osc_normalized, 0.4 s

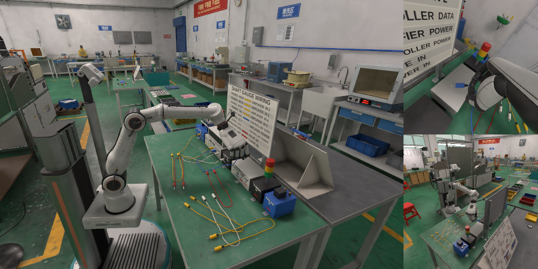R 745 58 958, 18 12 -98, 55 -84 0, 0, tips 25 63 153, 26 80 155, 10 64 89, -14 61 79, -31 60 72. Base. Camera 493 -904 1554, 4 91 -42, 100 -4 0

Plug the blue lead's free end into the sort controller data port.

[0.087, -0.138, 0.064, 0.044, -0.106, -0.614, 1.00, 0.000, 0.000, 0.000, 0.000, 0.000, 0.000, 0.000, 0.000, 0.000, 0.000, 0.000, 0.000, 0.000, 0.000, 0.000, 0.000, 0.000, 0.000]
